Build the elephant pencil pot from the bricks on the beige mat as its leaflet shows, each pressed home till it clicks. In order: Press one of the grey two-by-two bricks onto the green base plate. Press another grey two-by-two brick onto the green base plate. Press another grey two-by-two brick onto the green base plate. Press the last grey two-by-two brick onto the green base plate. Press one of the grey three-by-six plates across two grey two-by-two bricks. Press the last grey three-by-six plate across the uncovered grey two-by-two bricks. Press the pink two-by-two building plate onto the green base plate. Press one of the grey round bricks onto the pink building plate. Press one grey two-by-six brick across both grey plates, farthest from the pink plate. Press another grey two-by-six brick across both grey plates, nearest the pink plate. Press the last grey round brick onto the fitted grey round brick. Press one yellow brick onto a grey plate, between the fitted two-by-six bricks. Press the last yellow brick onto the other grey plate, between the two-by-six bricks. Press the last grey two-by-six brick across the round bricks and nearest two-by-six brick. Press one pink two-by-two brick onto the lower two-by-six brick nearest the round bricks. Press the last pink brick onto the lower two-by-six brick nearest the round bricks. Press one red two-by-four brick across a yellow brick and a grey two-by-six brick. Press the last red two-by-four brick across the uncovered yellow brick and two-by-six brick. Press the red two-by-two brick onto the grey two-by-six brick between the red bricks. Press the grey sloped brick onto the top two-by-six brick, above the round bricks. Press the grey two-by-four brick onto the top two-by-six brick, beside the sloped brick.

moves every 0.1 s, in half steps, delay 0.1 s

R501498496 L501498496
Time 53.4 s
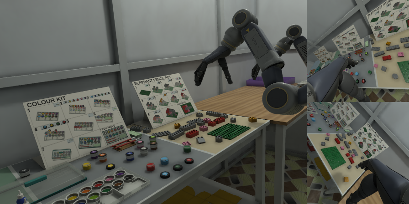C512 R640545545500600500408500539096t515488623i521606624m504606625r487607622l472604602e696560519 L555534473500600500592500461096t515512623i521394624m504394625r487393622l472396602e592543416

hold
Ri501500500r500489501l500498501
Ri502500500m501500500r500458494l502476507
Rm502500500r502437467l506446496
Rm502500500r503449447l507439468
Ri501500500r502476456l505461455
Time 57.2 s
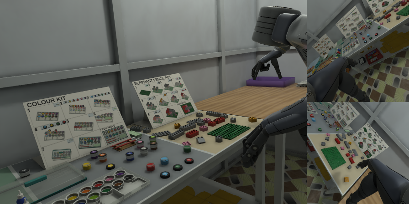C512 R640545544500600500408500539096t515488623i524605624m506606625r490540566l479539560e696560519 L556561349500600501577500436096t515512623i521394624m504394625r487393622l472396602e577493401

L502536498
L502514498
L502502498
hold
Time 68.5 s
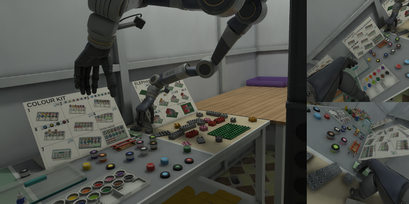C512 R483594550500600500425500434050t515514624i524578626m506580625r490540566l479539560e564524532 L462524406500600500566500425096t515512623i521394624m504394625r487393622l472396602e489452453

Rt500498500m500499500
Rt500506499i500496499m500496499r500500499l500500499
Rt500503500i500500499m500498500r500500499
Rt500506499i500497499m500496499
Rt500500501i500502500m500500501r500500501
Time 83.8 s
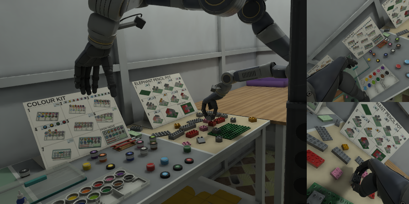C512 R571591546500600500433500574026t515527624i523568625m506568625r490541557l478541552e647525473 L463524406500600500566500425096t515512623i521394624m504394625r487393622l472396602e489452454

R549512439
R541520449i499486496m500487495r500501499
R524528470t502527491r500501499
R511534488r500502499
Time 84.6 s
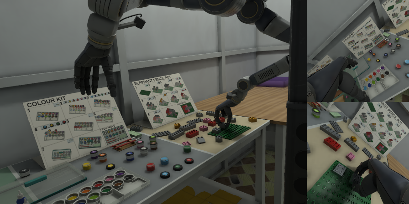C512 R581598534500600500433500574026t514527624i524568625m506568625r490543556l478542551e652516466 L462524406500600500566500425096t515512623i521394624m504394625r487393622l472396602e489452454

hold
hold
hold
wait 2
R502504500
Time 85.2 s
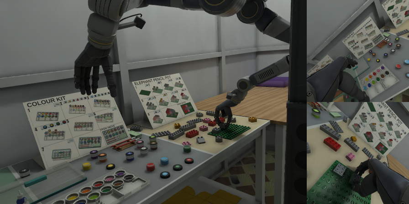C512 R581598534500600500433500574026t514527624i524568625m506568625r490543556l478542551e652516466 L462524406500600500566500425096t515512623i521394624m504394625r487393622l472396602e489452454

R500508502500500502500
R500506502
R502504500
R502504498
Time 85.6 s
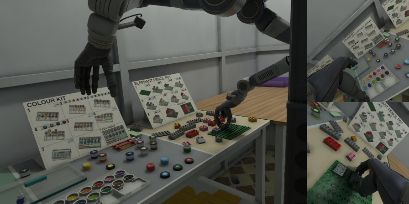C512 R580599534499600500433500574026t514527624i524568625m506568625r490543556l478542551e652517467 L462524406500600500566500425096t515512623i521394624m504394625r487393622l472396602e489452454

R502506498
R502512498
R502520498
R502524498
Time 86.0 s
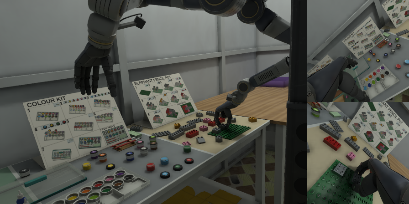C512 R580600534499600500433499574026t514527624i524567625m506567625r490543556l478542551e651517467 L462524406500600500566500425096t515512623i521394624m504394625r487393622l472396602e489452454

R502522498t504528490
R504522499t504530489i498486496m499486495
R504522499t505532488i498485496
Rt505534487i498484495m500485494
Rt505534486
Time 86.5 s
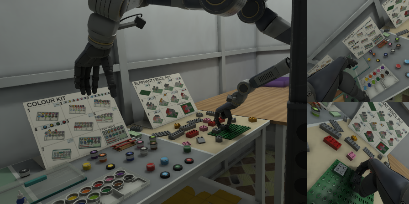C512 R580601534499600500433499575025t514526624i524566625m506567624r490543556l478542551e651518467 L463525406500600500566500425096t515512623i521394624m504394625r487393622l472396602e489452454

R504522499
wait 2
R504514499t505535486m499485494
R504506499
R502504498t504534487
R502502498t503526492i498488497m499489496
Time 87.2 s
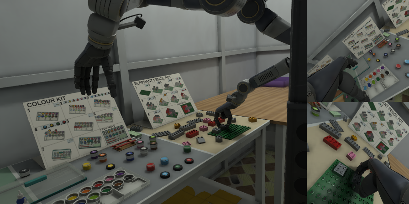C512 R580601534499600500433499575025t514526624i524566625m507567624r490543556l478542551e651518467 L462525406500600500566500425096t515512623i521394624m504394625r487393622l472396602e489452454

Rt501509498i499496499m500496499
R502502498t500499500i500501500m500501500
Rt500498500i500502500m500502500
Rt500497500i500503500m500503500
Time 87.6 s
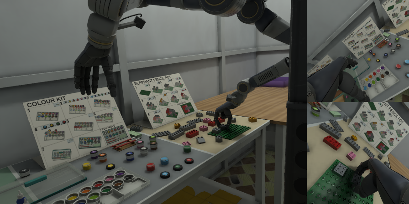C512 R580601534499600500433500574029t514524624i524568625m507568624r490543556l478542551e651517467 L462524406500600500566500425096t515512623i521394624m504394625r487393622l472396602e489452454

Rt500496500i500504500m500504500
R502500498t501496500i500505500m500505500r500498503l501498502
Ri500506500m500503500r500496505l501497503
R502494500t501496501i500508501m500504501r500499505l500498505
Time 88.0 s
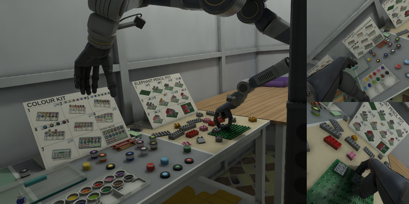C512 R581601534499600500433500574037t515520624i524572625m507573624r490542557l479541552e651517467 L462524406500600500566500425096t515512623i521394624m504394625r487393622l472396602e489452454

R502470500r500499503
R501444506t500498500i500501500r500500502l500500502
R498434532499494504500r500500502l501500502
R492436562499486506500i500498500r500500502
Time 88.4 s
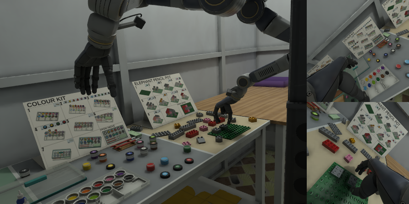C512 R580593535499600500433499574045t515517624i524577625m507576625r490540562l478539556e653515467 L462524406500600500566500425096t515512623i521394624m504394625r487393622l472396602e489452454

R487450583497486504500r500500502
R484466597498490502500r500500502l500500502e513522615
R484476601498492500500r500500502e497528607
R482482600496496499500r500500502e477534593
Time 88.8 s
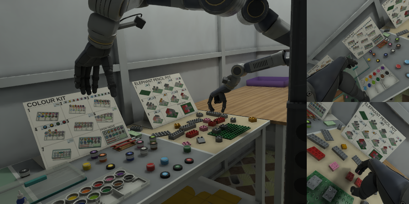C512 R577583554497600497426499567044t515517624i524576626m507576625r490541564l479539558e660517488 L463524406500600500566500425096t515512623i521394624m504394625r487393622l472396602e489452454

R480486600498504500500e461538580
R478490600500512498500e451540570
R476496599500522498500
R476504599500528500500
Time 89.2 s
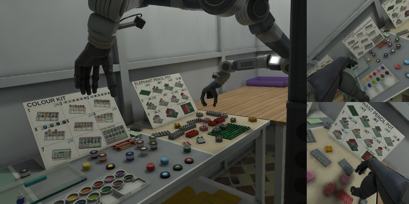C512 R572580576498600495429502571044t515517624i524576626m507576625r490540566l479539559e652525507 L462524406500600500566500425096t515512623i521394624m504394625r487393622l472396602e489452454

R474514597502530498500
R475522593505528497500
R477536581509520496500
R483546566511510496500
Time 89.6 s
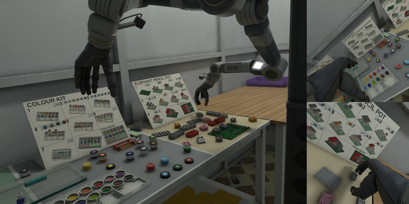C512 R566584597498600495445503583044t515517624i524576626m507576625r490540566l479539559e638532520 L462524406500600500566500425096t515512623i521394624m504394625r487393622l472396602e489452454

R492546539511504496500
R500540518
R503524505
hold
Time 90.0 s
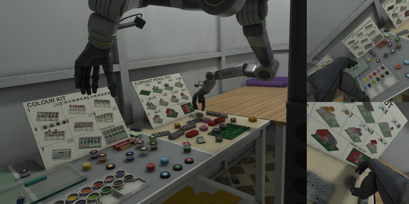C512 R564594604500600499447501585044t515517624i524576626m507576625r490540566l479539559e632532527 L462524406500600500566500425096t515512623i521394624m504394625r487393622l472396602e489452454

hold
hold
R502516498
R504532499500502500500
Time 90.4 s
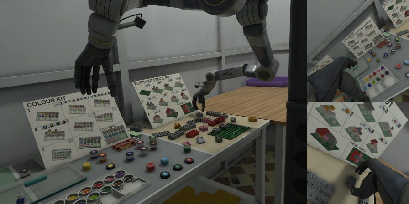C512 R564595605500600500447500585044t515517624i524576626m507576625r490540566l479539559e632533526 L462524406500600500566500425096t515512623i521394624m504394625r487393622l472396602e489452454

R502534498
R502528498
R502516498
hold
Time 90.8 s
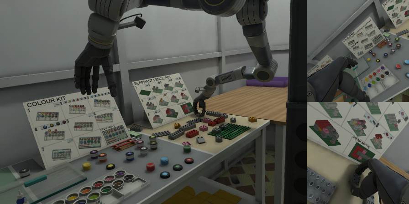C512 R564602605500600500448500585044t515517624i524576626m507576625r490540566l479539559e630533526 L462524406500600500566500425096t515512623i521394624m504394625r487393622l472396602e489452454

hold
Rt500504500i500495500m499496500
Rt500512500i500488500m499488500
Ri500488500m500488500
Rt500509500i500494500m500495500
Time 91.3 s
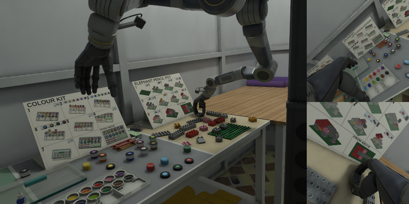C512 R564602605500600500448500585030t515524624i524569626m506569626r490540566l479539559e630533526 L462524406500600500566500425096t515512623i521394624m504394625r487393622l472396602e489452454

Rt500505499i500496499m500497499
Rt502519495i499490497m499491496r500500498l500500498
R502498498t503531488i498484494m499485493r500500497l501500497
R502490498t504532488m499485493
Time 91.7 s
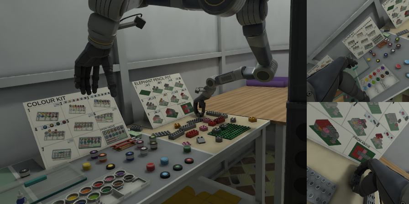C512 R564602605500600500448500585027t515525624i524567626m506567626r490540566l478539559e630533526 L462524406500600500566500425096t515512623i521394624m504394625r487393622l472396602e489452454

R503480496i497482494m500483493r500500497l501501497
R504468493r500500497
R505460485t503530489i497483495m500484494l500500498
R515464454500498500500t503529490i498484495m499485494r500500497l500500498
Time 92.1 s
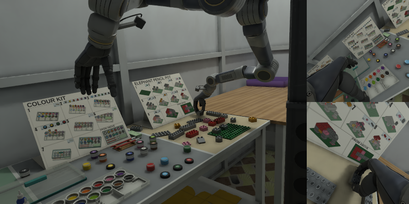C512 R564598604500600500448500585026t515526624i524566625m507566625r490540561l479540555e631533525 L462524406500600500566500425096t515512623i521394624m504394625r487393622l472396602e489452454

R528472422500496500500t502527491i498485496m499486495l500500498
R533480409500494500500t502525492i498486496m499487495r500501497l500501498
R532488404500492500500t502523493i498487496m499488496l500501498e541492420
R532496402500492500500t502521494m499489496r500501498e558474436
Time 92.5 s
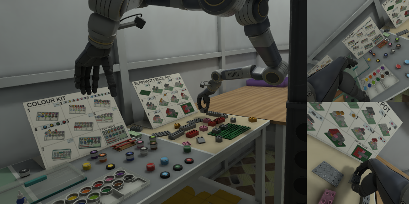C512 R569592590500600501446499584026t515526624i524566626m507567625r490541558l479540553e636536510 L463524406500600500566500425096t515512623i521394624m504394625r487393622l472396602e489452454

R534500401498494500500t502520494i499488497l500501499e563462443
R534500401496494499500t502520494i499489497m499490496r499501499e560456445
R532500400498492500500e556452446
R532500400498492500500t502522493i498488496m500489496r499501499e550448443
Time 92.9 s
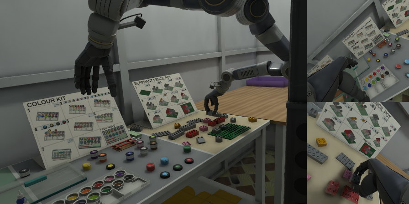C512 R577591567500600501441499581026t515525624i524566626m506566625r490542556l478541551e652526492 L462524406500600500566500425096t515512623i521394624m504394625r487393622l472396602e489452454

R532500400498494500500t502524493i498487496m500488496r500501499e543446439
R532500400498494500500t502525492
R534500401498492500500i498487496m499487495
R534502403498492500500
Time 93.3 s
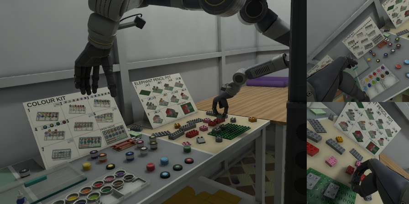C512 R583591548500600501438499578026t515525624i524566626m507566626r490543556l478541551e658517481 L462524406500600500566500425096t515512623i521394624m504394625r487393622l472396602e489452454

R534504405498494500500m499488495
R530510412498494500500
R525520426498494502500
R517530455
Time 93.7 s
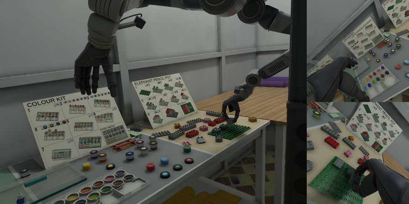C512 R590592526500600501434500575026t515525624i524566626m506566625r490543556l478541551e661501463 L462524406500600500566500425096t515512623i521394624m504394625r487393622l472396602e489452454

R508536481
R503524496
hold
R502500498
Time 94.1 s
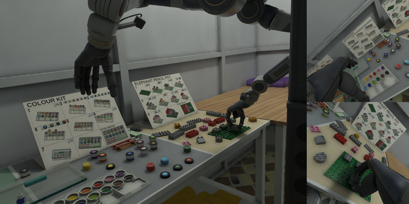C512 R592598522500600500433500574026t515525624i524566626m506566625r490543556l478541551e659503462 L462524406500600500566500425096t515512623i521394624m504394625r487393622l472396602e489452454

R502500498
hold
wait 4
R499500504
R499502506500502500500
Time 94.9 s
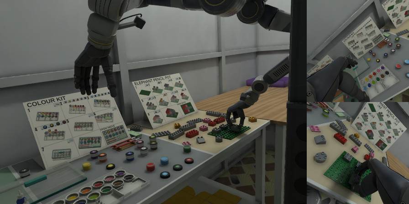C512 R592598522500600500433500574026t515525624i524566626m506566625r490543556l478541551e659503462 L462524406500600500566500425096t515512623i521394624m504394625r487393622l472396602e489452454

R501504504
R502504500
R502504500
R502504500
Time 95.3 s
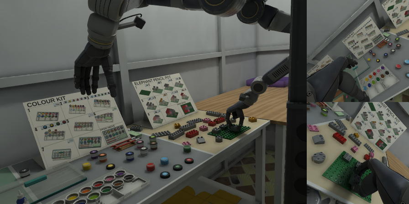C512 R591599523500600500434500575026t515525624i524566626m506566625r490543556l478541551e659504462 L462524406500600500566500425096t515512623i521394624m504394625r487393622l472396602e489452454

R502504500
R500506498
R500512498
R502520500
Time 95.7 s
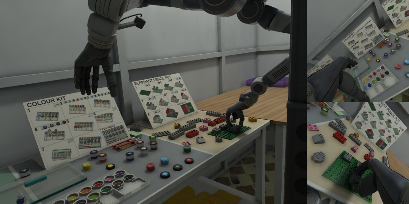C512 R591600523500600500434500575026t515525624i524566626m506566625r490543556l478541551e658504463 L462524406500600500566500425096t515512623i521394624m504394625r487393622l472396602e489452454

R502522498
R502522498t503527491
R504522499t503529491i498486496m500487496
Rt504531490i498485496m500487495
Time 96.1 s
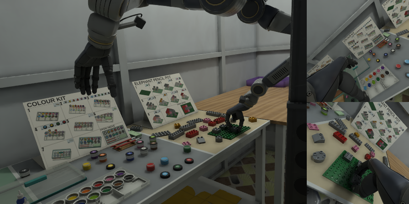C512 R591601523499600501434499575026t514524624i524564625m506565624r490543556l478541551e658506463 L463524406500600500566500425096t515512623i521394624m504394625r487393622l472396602e489452454

Rt504532489i498485495m500486495
hold
Rt504531490m500487495
hold
Rt503530490i498487496m499488495
R505514497
R505508497
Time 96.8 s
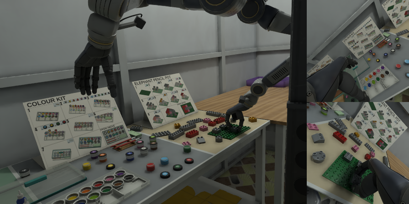C512 R591601523499600500434499575026t514523624i523564625m506564624r490543556l478541551e658506463 L463525406500600500566500425096t515512623i521394624m504394625r487393622l472396602e489453454

R505504497
R505502497t502522494i499490497m500491497
R504502499t501508499i500496499m500497499
Rt500499500i500501500m500501500
Rt500498500i500502500m500502500
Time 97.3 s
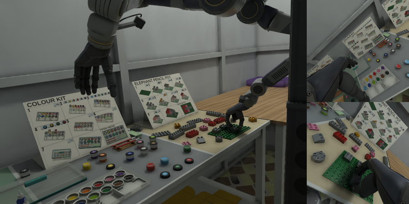C512 R591601523500600500434500575027t514523624i524565625m506565625r490543556l478541551e658505463 L462524406500600500566500425096t515512623i521394624m504394625r487393622l472396602e489452454

Rt500497500i499503500m500503500
Rt500496500i500504500m500503500
R502500498t500496500i500508500m500506500r500500503l500500503
Rt500499500i500509500r500499504l500499503
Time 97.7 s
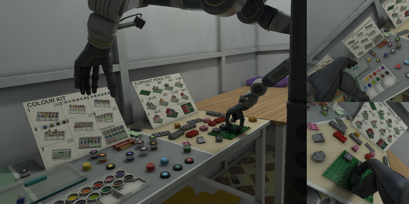C512 R591601523500600500434500575033t514520624i523567625m506568625r490543556l478541551e658505463 L462524406500600500566500425096t515512623i521394624m504394625r487393622l472396602e489452454

Rt501501500i500508500r500498507l501498506
Ri500502500r500499504l500499504
R502496500t501499500i500501500m501504500r500501503l500500503
R502472500t500498500r500500502l500500502
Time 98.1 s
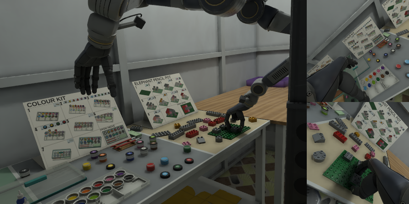C512 R591601523500600500434500575041t515519624i523576625m506573625r490541562l478540556e658505463 L462524406500600500566500425096t515512623i521394624m504394625r487393622l472396602e489452454

R505448505500502500500r500500502
R514440531500514500500
R527446559500528500500r500499501l501500501
R535466579500538500500r500499501
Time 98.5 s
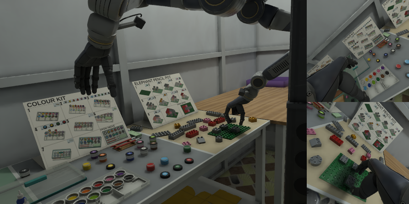C512 R593590527500600500440500580044t515517624i523576625m507577625r490541564l478540558e660501462 L462524406500600500566500425096t515512623i521394624m504394625r487393622l472396602e489452454

R539484590500544500500
R539494591500546500500r500500501l500499501
R541500592502546500500r500500501
R540500594502546498500
